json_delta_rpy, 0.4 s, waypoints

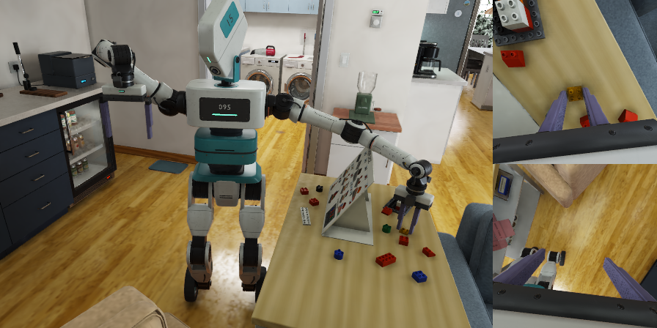R 407 -303 394, 0 0 -100, 0 -100 0, 128. L 349 732 19, 0 0 -100, 64 77 0, 36. Base. Camera 1542 114 812, -91 -1 -41, -3 100 3

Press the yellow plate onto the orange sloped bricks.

{"left": {"position": {"x": 0.3, "y": 0.2, "z": 0.0}, "rotation": {"roll": 0.2, "pitch": -0.2, "yaw": 0.0}, "grip": 0.00}, "base": {"forward": 0.1, "left": -0.1, "turn_left": 0.0}}
